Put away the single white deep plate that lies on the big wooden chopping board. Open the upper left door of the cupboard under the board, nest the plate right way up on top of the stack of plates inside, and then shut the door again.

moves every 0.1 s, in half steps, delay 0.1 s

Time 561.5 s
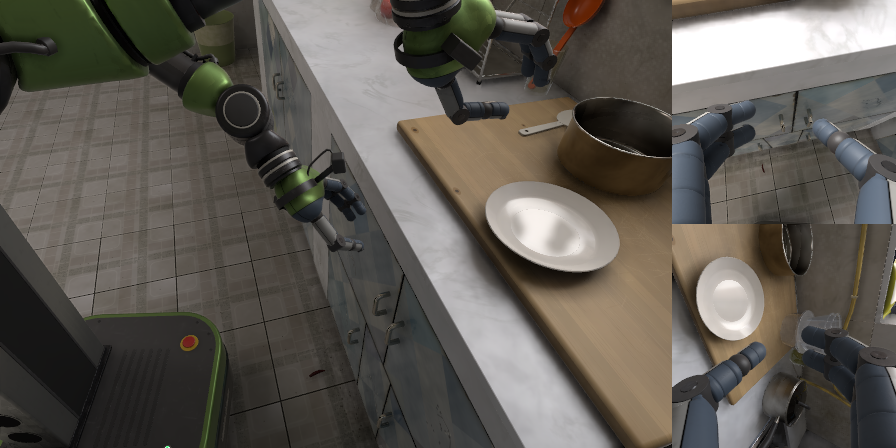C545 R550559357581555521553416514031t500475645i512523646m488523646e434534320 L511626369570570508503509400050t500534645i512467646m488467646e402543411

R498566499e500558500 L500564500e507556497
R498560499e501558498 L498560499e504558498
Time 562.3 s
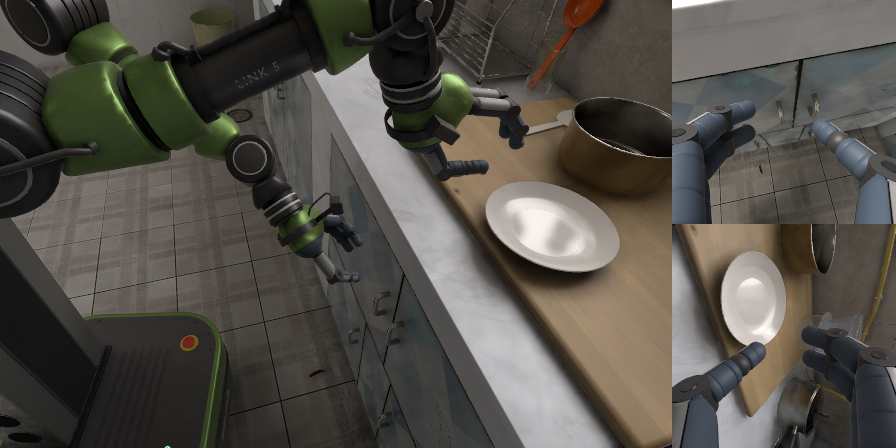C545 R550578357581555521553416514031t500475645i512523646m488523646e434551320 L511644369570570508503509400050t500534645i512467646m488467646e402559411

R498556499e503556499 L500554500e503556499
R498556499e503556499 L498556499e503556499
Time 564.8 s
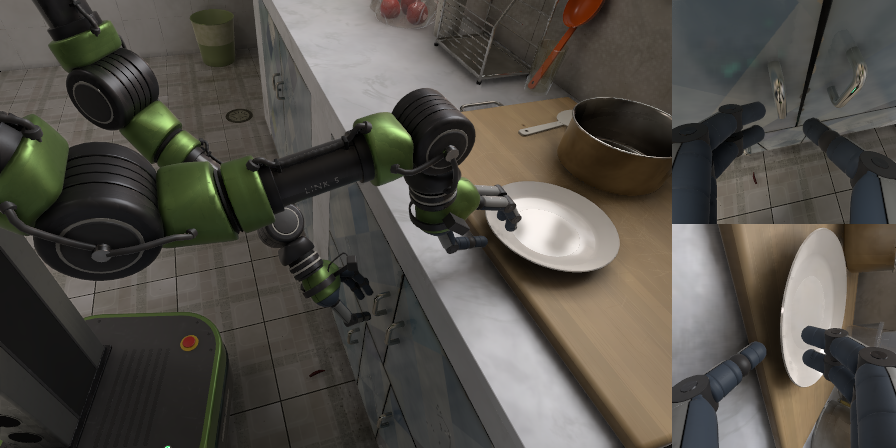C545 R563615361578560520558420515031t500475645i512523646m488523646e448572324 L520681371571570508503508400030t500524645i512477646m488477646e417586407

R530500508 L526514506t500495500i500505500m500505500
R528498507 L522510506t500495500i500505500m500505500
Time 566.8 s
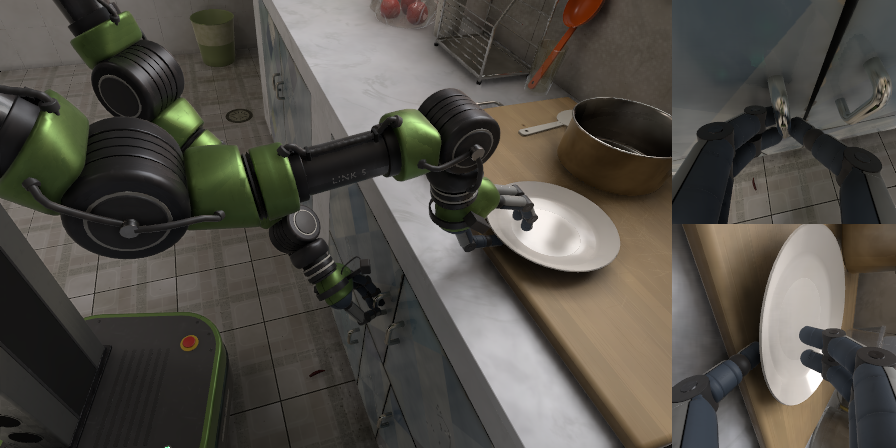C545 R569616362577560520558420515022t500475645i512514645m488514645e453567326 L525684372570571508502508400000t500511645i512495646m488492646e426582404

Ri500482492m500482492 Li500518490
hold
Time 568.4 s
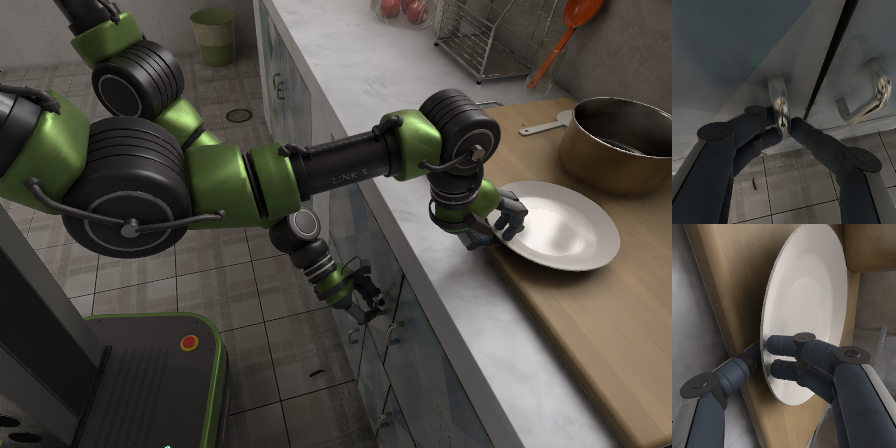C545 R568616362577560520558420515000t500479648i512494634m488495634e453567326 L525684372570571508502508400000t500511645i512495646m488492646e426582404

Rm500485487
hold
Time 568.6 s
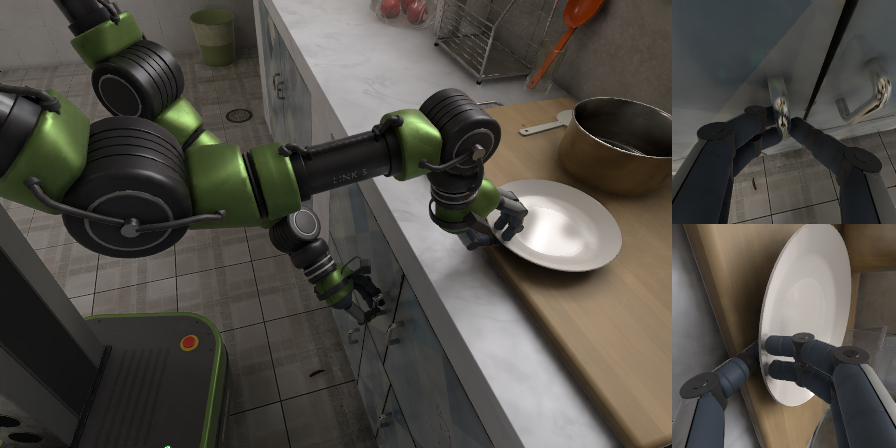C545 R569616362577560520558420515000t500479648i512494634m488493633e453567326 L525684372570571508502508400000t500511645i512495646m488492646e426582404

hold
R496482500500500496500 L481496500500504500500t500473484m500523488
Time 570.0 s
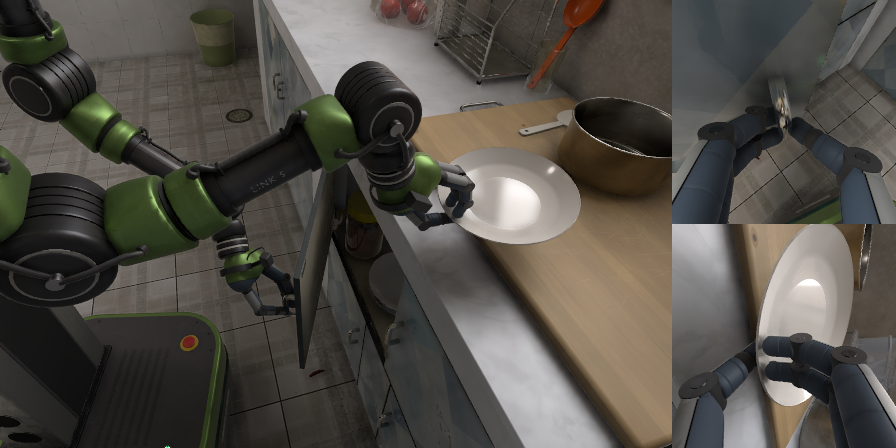C545 R544604363580554528551416517000t500477649i512492633m488491632e429583320 L474684374565571472453508412000t500512645i512496645m488493645e377590418

R427496505501494498500 L375498554499550497500
R451496504 L383496561498550499500
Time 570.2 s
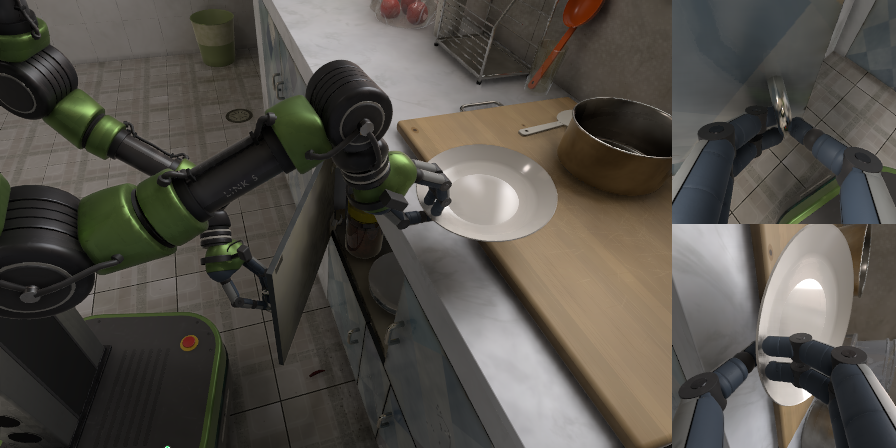C545 R539604364579553529550415518000t500477649i512492633m488491632e427584319 L466684376562571466445508417000t500512645i512496645m488493645e374589418

R473498503 L388496564500550500500
L391496570500550500500
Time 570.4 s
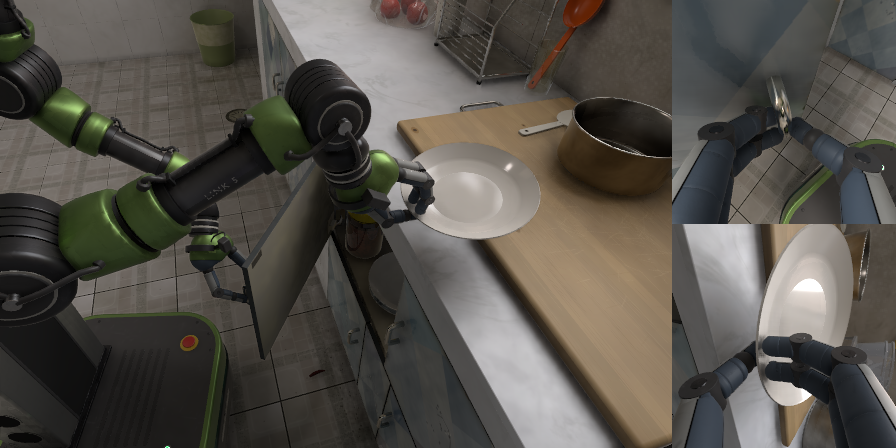C545 R534604364579553531550415519000t500477649i512492633m488491632e423585318 L456684380557570457434508425000t500512645i512496645m488493645e369588416

L392498576501550498500t500472483i500516491
L393498586501548498500
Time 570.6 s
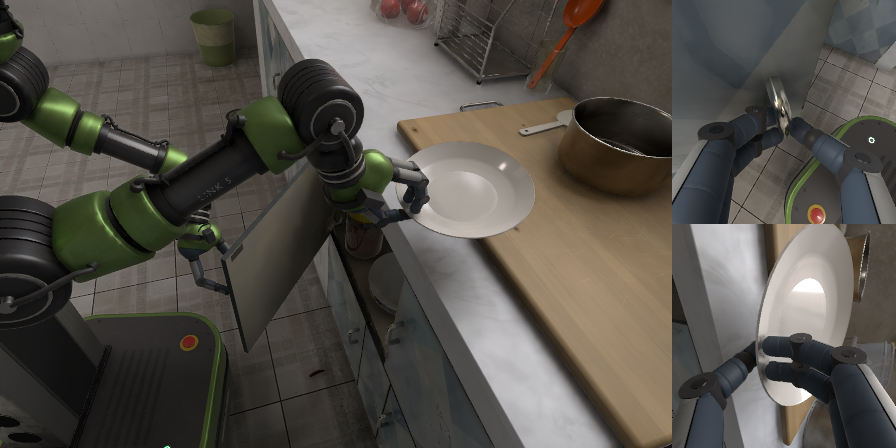C545 R533604364579553531550415519000t500477649i512492633m488491632e422586318 L447684385550571450424508435000t500512645i512496645m488493645e367588412

L393498594501546498500
L395496603500540500500
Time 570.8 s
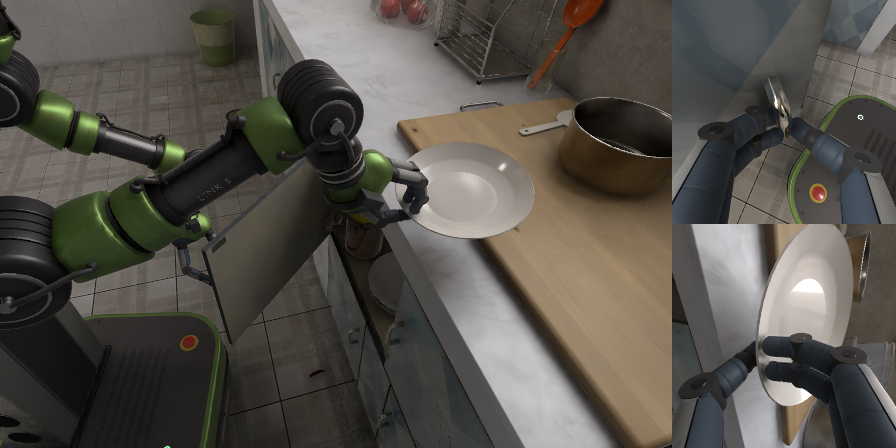C545 R532604364579553531550415519000t500477649i512492633m488491632e422586318 L436684393542570443415509448000t500512645i512496645m488493645e368587406

L401496604500534500500
R499498502499500497500 L416496594500526500500
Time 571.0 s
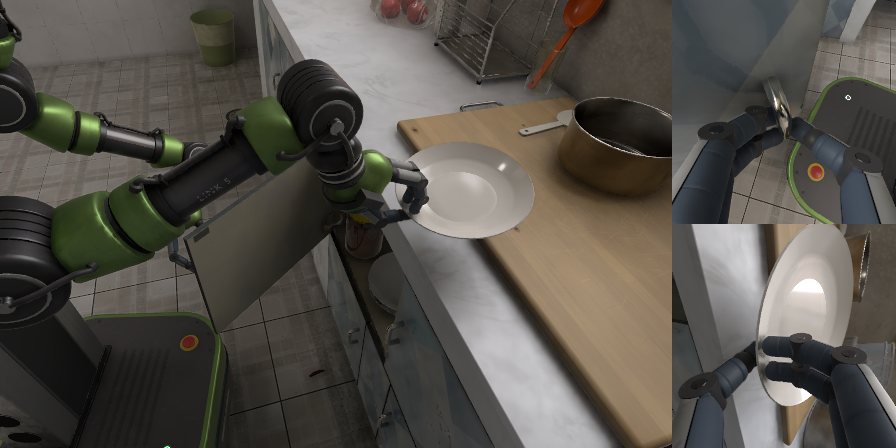C545 R532604364579553531550415519000t500477649i512492633m488491632e422586318 L428684400536570438410509458000t500512645i512496645m488493645e372588402

L435496578502518501500
R497496501 L458496552501512503500
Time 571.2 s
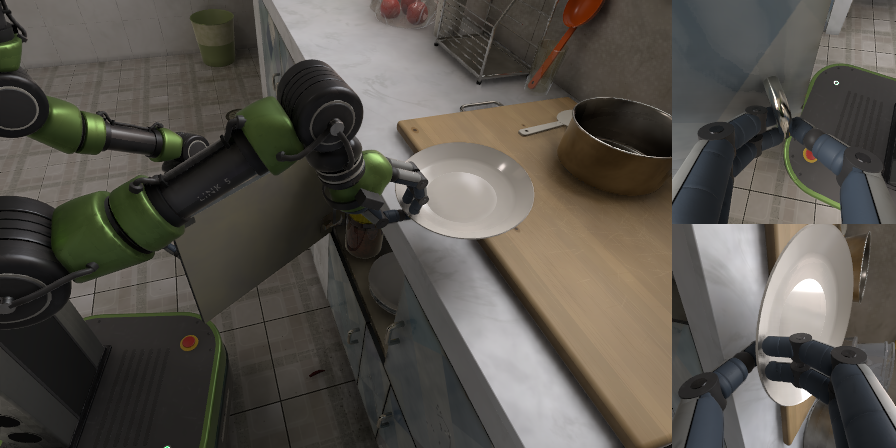C545 R533604364579553531550415519000t500477649i512492633m488491632e422586318 L421684408531570436407509464000t500512645i512496645m488493645e376588401

hold
R497496498
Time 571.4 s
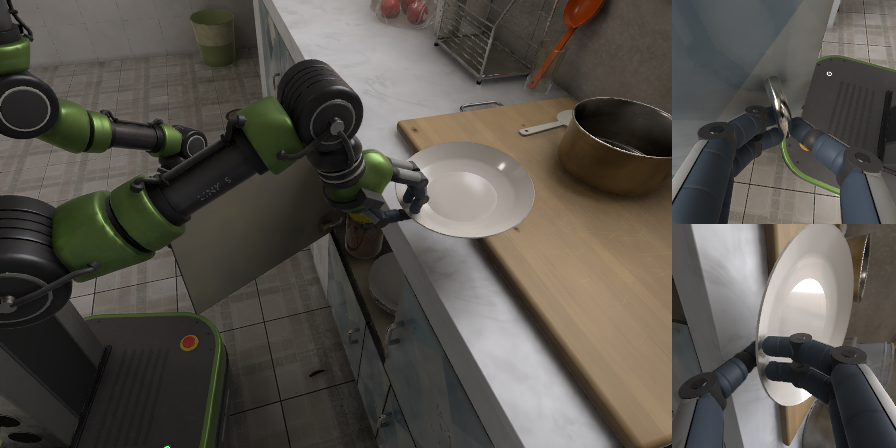C545 R533604365579553530550415519000t500477649i512492633m488491632e422586318 L418684411530570435406509466000t500512645i512496645m488493645e377588401

hold
Lt500476487i500512494m500516493
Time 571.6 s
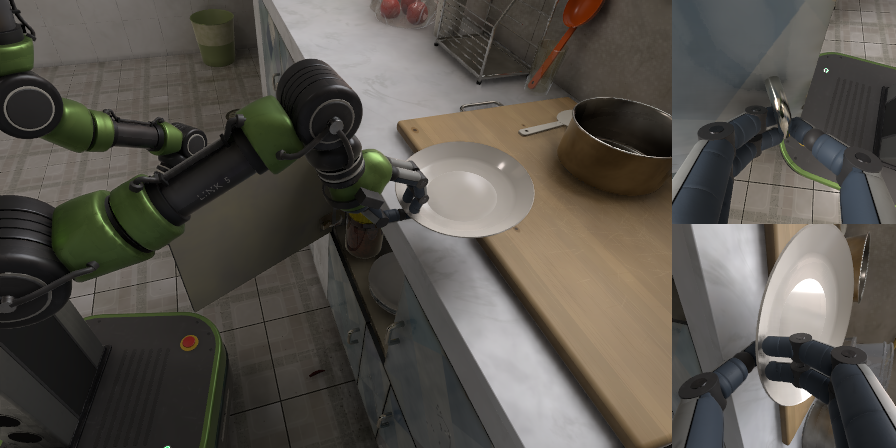C545 R532604365579553530549415519000t500477649i512492633m488491632e422586318 L417684412528571435406508468000t500511645i512496645m488493645e377588401

Lt500479489i500510495m500514495
Lm500514494
Lt500484492i500508496m500511496
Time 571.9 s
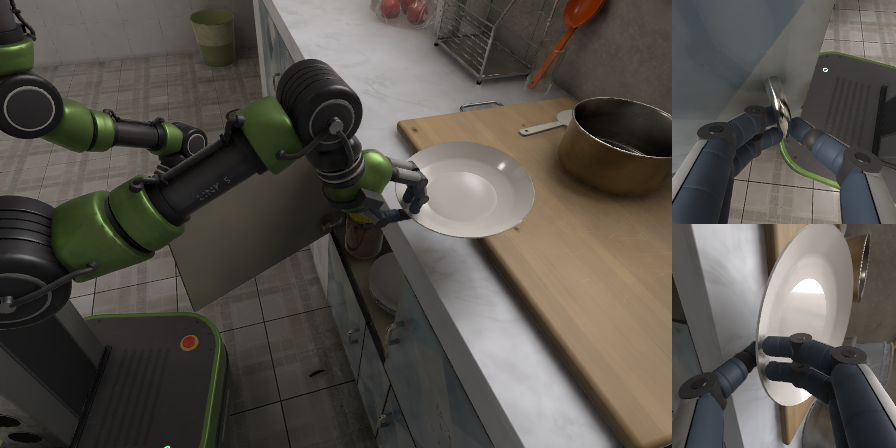C545 R532604365579553530549415519000t500477649i512492633m488491632e422586318 L417684412528571435406508468001t500511645i512495646m488492646e377588401

R486498501501498498500 Lt500494498i500503499m500504499
R471498502500496500500 Lt500501500i500499500m500499500
R450498503499494502500 L499498502498496499500t500502500i500499500m500498500
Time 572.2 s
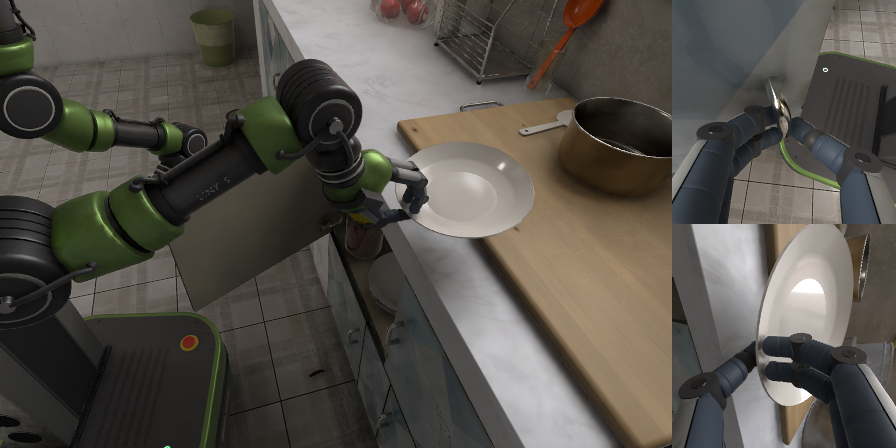C545 R532604365579553531549415519000t500477649i512492633m488491632e421586318 L417683412528571435406508468002t500512645i512494646m488492646e377588401

R434498505498494503500 L497498501498492499500t500503499i500497499m500497499
R423500505496492502500 L498498499500486500500t500503499i500496499m500496499
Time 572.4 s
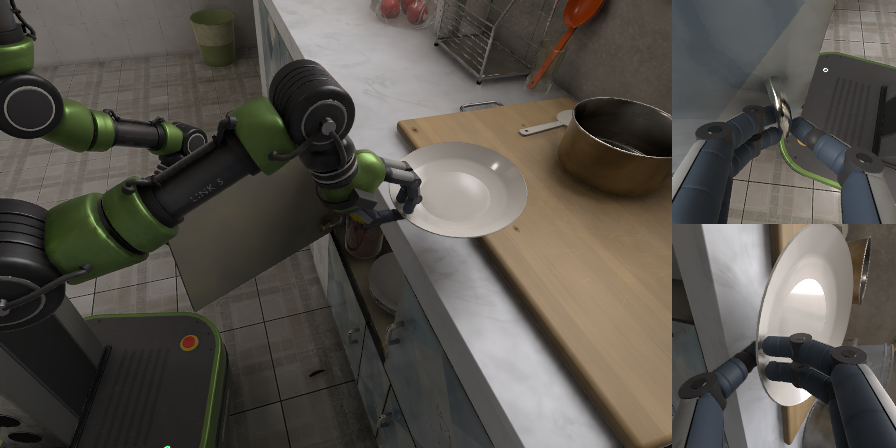C545 R528604365578554532550416521000t500477649i512492633m488491632e418587317 L417683413529570435406508467006t500514645i512493646m488491646e378588401

R414500507496492502500 L495498501501484498500t500510500i500485500m500489501
R411500505495492504500 L487488518501484498500t500509501i500487501
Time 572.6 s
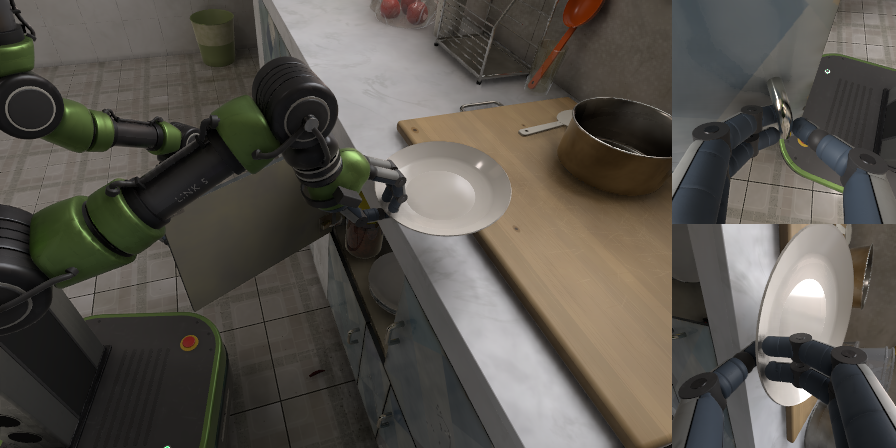C545 R523604365577555532550416522000t500477649i512492633m488491632e416587316 L417683413530570436407508465008t500516645i512491646m488489645e378588400

R410500507497492505500 L479478539501486498500t500504501
R410500507497492505500 L482460557504494493500
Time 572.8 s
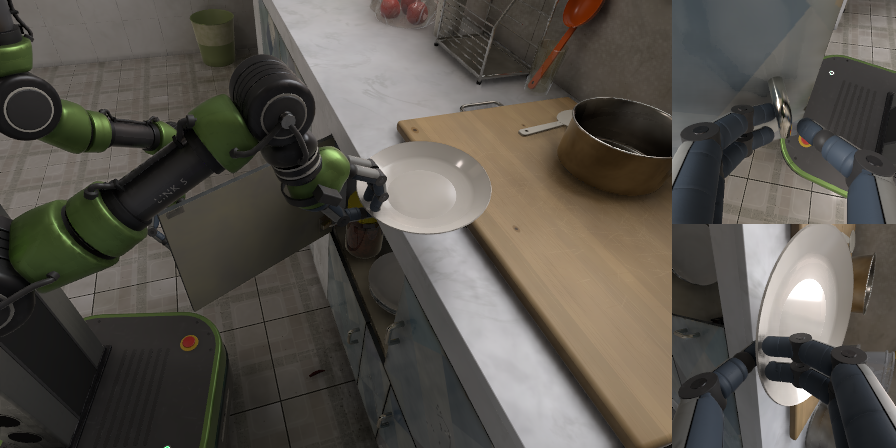C545 R515605366575557534551418525000t500477649i512492633m488491632e409589314 L416683414534570438409509459025t500523645i512481646m488481646e379588398

R410500507497490505500 L493448563508506486500t500499500i500499500
R410500507495490504500 L508442556513520478500m500499500
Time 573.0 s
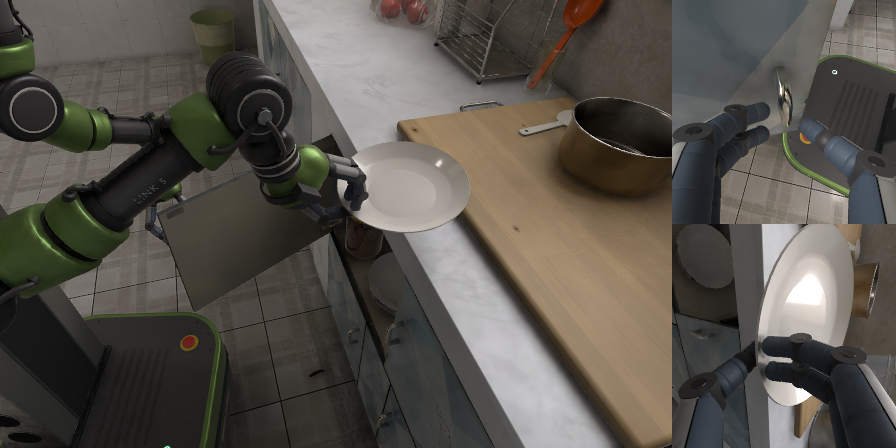C545 R508605367573558535552419527000t500477649i512492633m488491632e405590312 L415679419537570439410511458026t500522646i512479647m488480647e380588397

R408500506495490504500 L523440544516530472500
R408500506495492504500 L532440536517536471500
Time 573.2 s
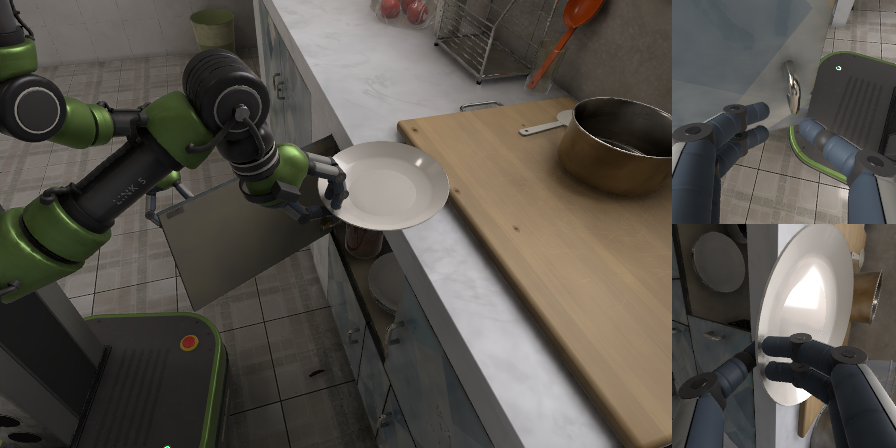C545 R502605367572560536552420529000t500477649i512492633m488491632e403590311 L416676422538570440409515461026t500522645i512479646m488480647e380588397

R410502507497492505500 L535442530518538469500
R411508510497492505500 L538442530518538469500
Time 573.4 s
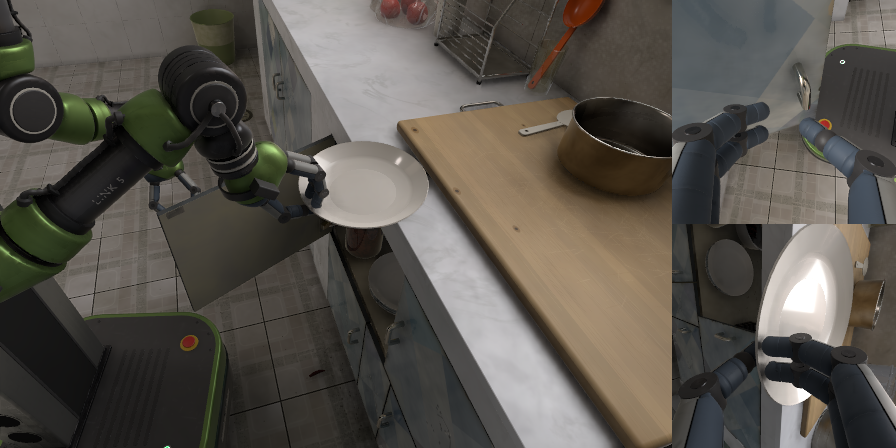C545 R495605368570561536553421531000t500477649i512492633m488491632e399590309 L418671425538570439408524471026t500522645i512479646m488479647e379588396

R414516512496490507500 L536442529518538469500
R425532516496490507500 L538442530518538469500
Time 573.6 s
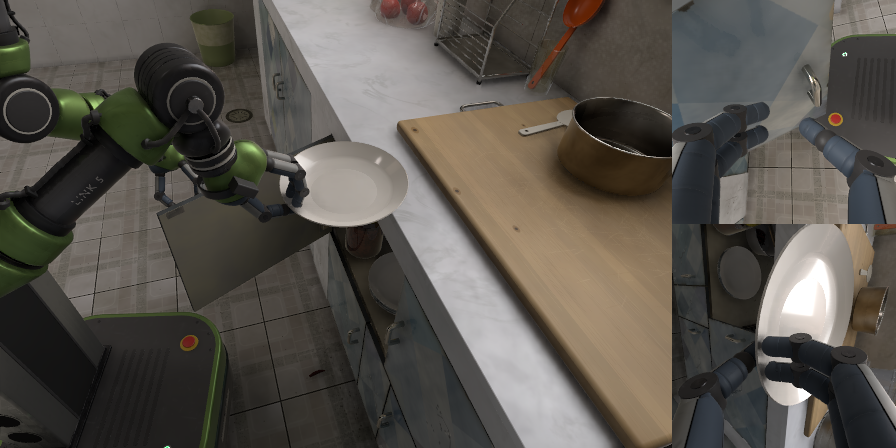C545 R488606368568563537554422533000t500477649i512492633m488491632e395590306 L421667428537570439407533482026t500522645i512479646m488479647e378587396

R438548522495490509500 L538442530518538466500
R455566525495492509500 L538442530518538466500
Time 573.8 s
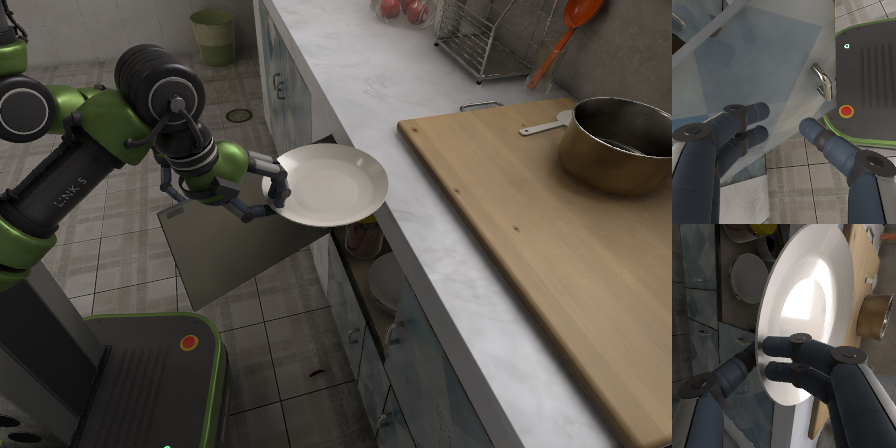C545 R480609370565565538554424536000t500477649i512492633m488491632e392590303 L425661431536570439410543497026t500522645i512479646m488479647e376587397

R470574527495494509500 L538442530518538466500
R480574525495494509500 L538442530518538469500
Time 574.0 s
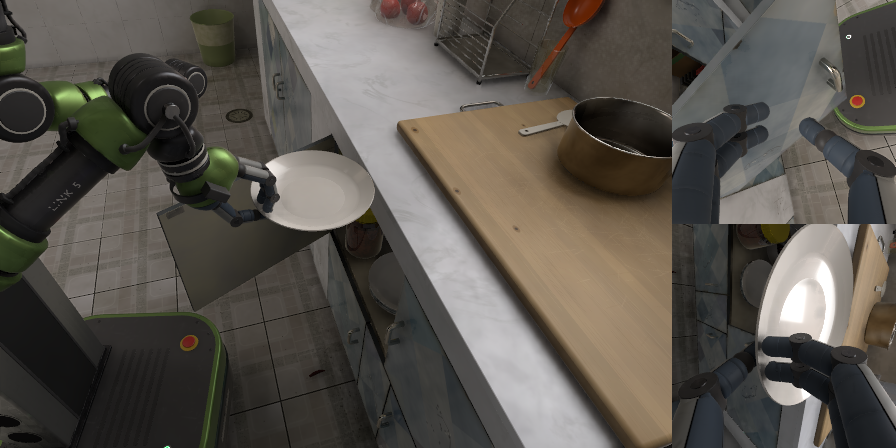C545 R478613372563567538555426538000t500477649i512492633m488491632e391590303 L427658433536570438413550505026t500522645i512479646m488479647e376587397

R484570523495494509500 L538442530518538469500
R487556518 L539440528518538469500
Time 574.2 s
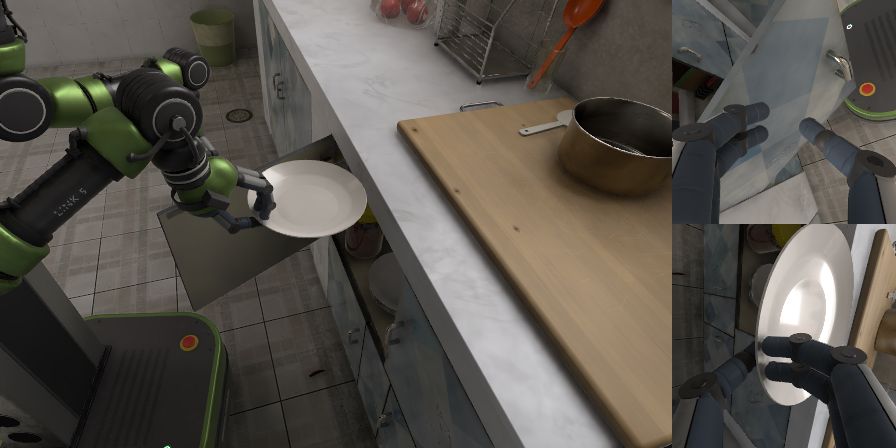C545 R476621374560570538557429541000t500477649i512492633m488491632e391590303 L431652436536570438421558520026t500522645i512479646m488479647e376588398

R490542513498496503500 L536440529519538467500
R493524508499498502500 L536442529519538467500
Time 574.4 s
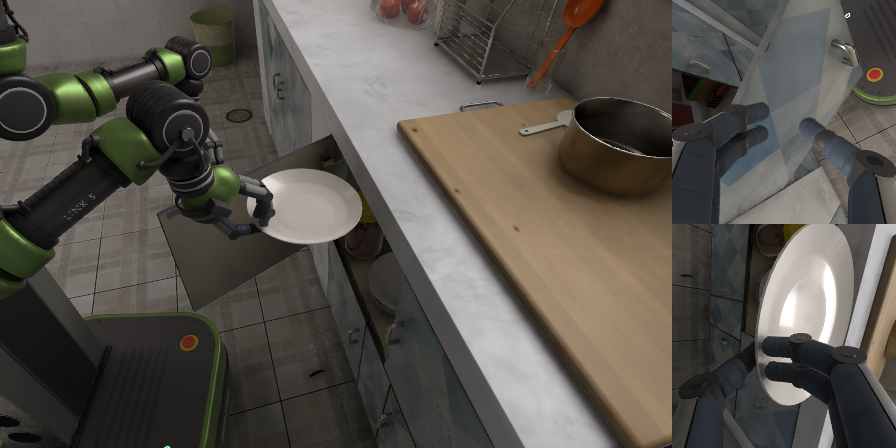C545 R475625376559571538558430542000t500477649i512492633m488491632e392590303 L433649438535570438426562528026t500522645i512479646m488479647e376588398

L536442529519538467500
L538442530518538469500
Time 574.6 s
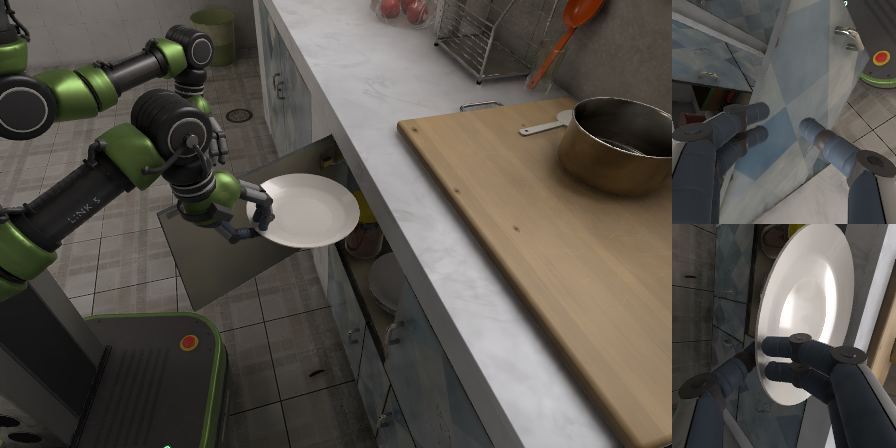C545 R474628376558572538558431543000t500476649i512492633m488491632e392590303 L437643440535570438438567541026t500522645i512479646m488479647e376588400

L536442529518536469500
L532450524515532471500
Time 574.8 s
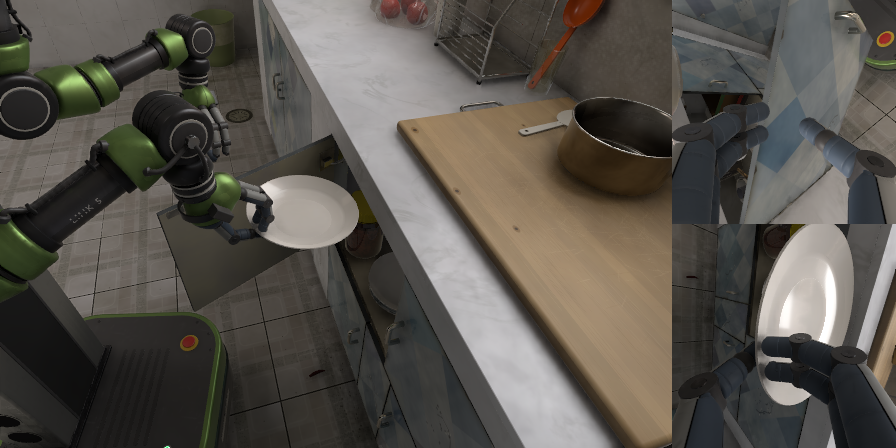C545 R474628377558573538558431543000t500477649i512492633m488491632e392590303 L440638443534571438449569551026t500522645i512479646m488479647e377588401

L525460520512526477500
L516474512
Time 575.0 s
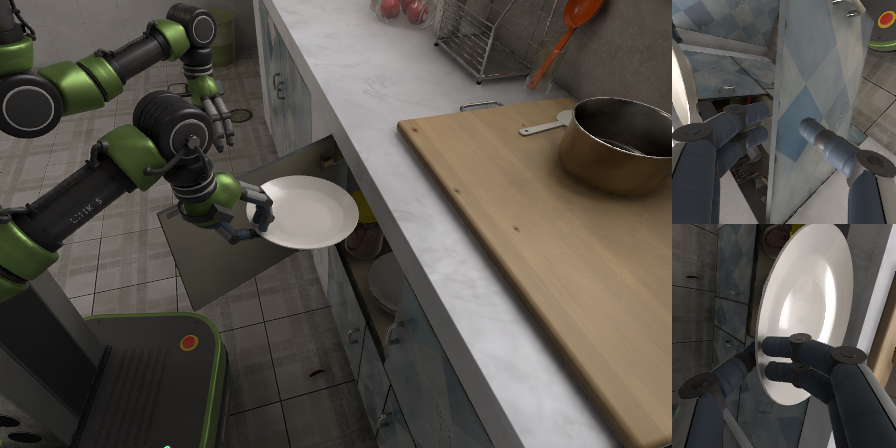C545 R474628377558573538558431543000t500477649i512492633m488491632e392590303 L442635445534571438457570557026t500522645i512479646m488479647e377588402

L508484507504508493500
hold
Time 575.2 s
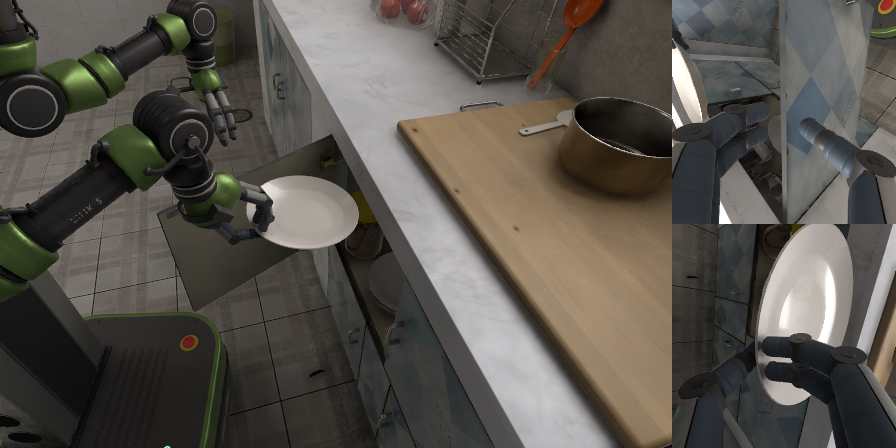C545 R474628377557573538558431543000t500477649i512492633m488491632e392590303 L444633446534571438464571561026t500522645i512479646m488479647e378589403

L498498499
hold
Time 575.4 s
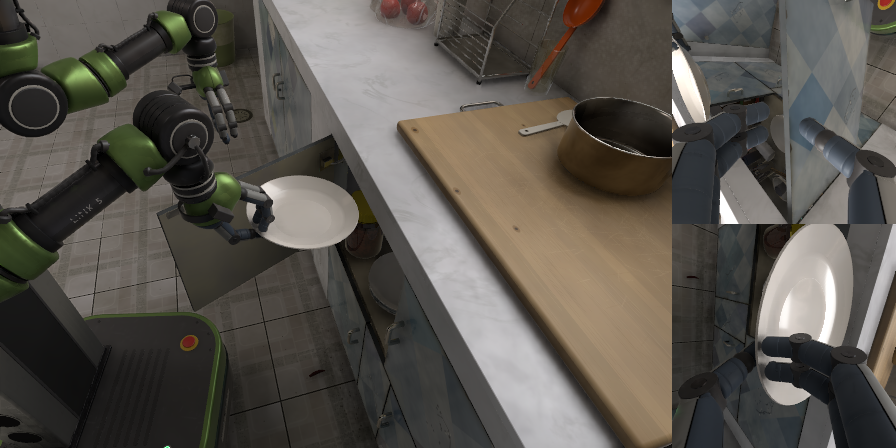C545 R474628377557573538558431543000t500477649i512492633m488491632e392590303 L445632446534571438465571562026t500522645i512479646m488479647e378589403

hold
hold
hold
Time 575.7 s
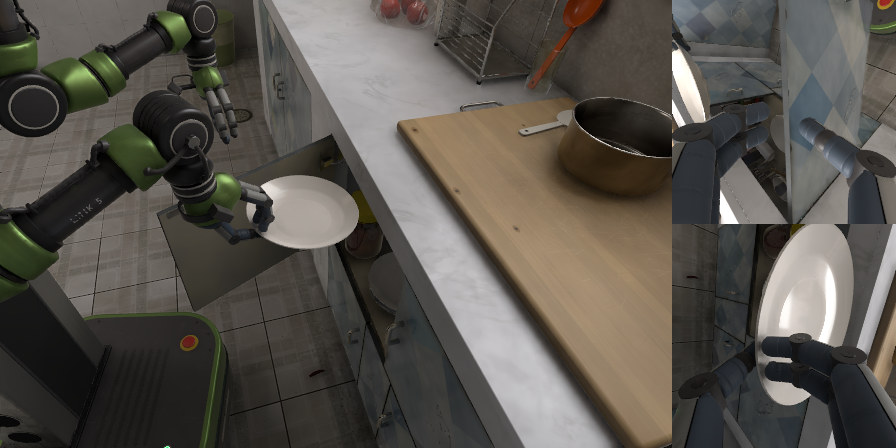C545 R474628377558573538558431543000t500477649i512492633m488491632e392590303 L445632446534571438465571562026t500522645i512479646m488479647e378589403

L498500496
hold
hold
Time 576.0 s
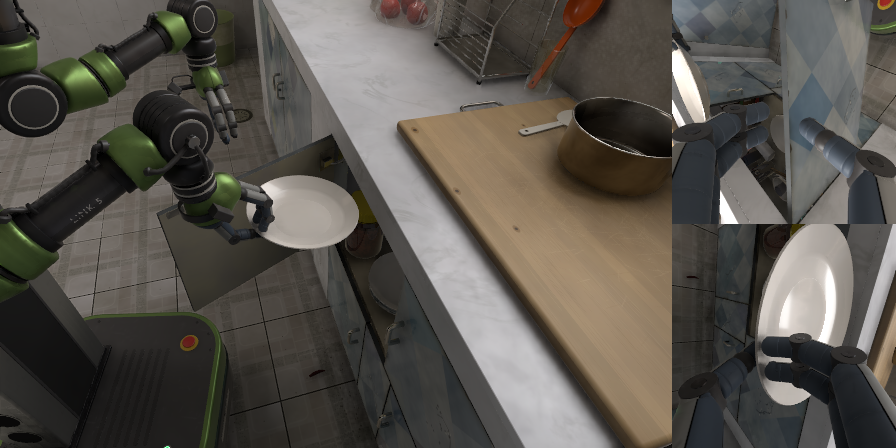C545 R474628377557573538558431543000t500477649i512492633m488491632e392590303 L445632446534571438465571562026t500522645i512479646m488479647e378589403

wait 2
R498500499 L498500499
R498506499e502508501 L498506499e500508500
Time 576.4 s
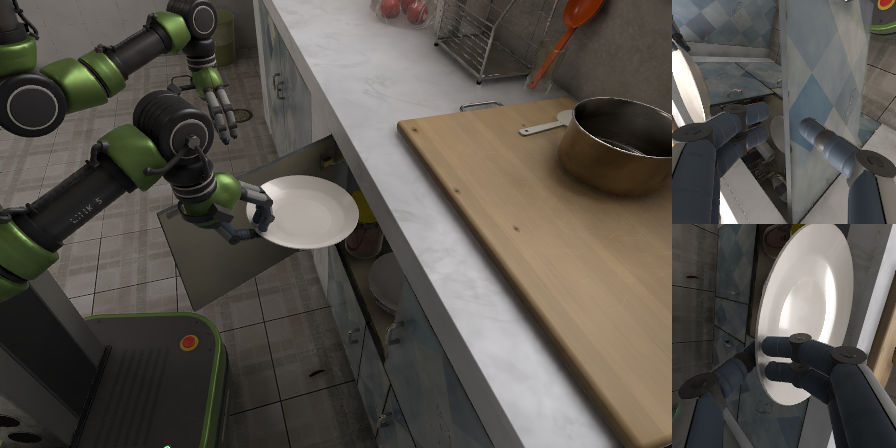C545 R474628377558573538558431543000t500477649i512492633m488491632e392590303 L445632446534571438465571562026t500522645i512479646m488479647e378589403

R498514499e502518501 L498516499e500518500
R498524499e502530501 L498528499e500530500
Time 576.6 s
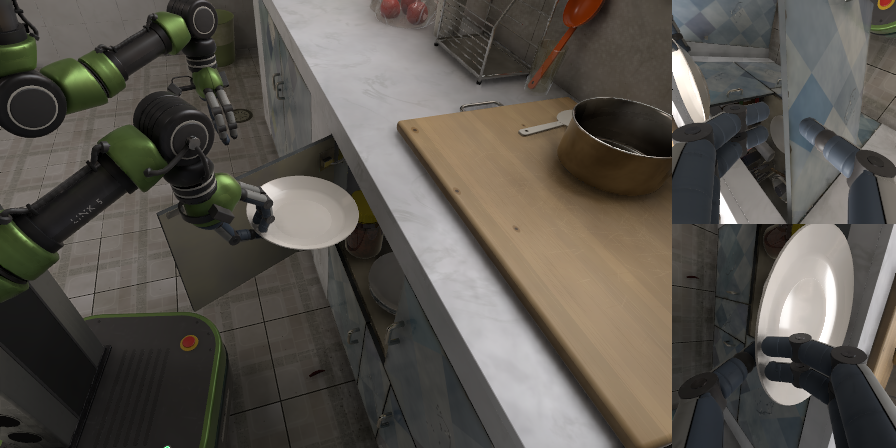C545 R474629377557573538558431543000t500477649i512492633m488491632e392591303 L445633446534571438465571562026t500522645i512479646m488479647e378590403

R498536499e500540500 L498538499e500540500
R498546499e500548500 L498548499e500548500
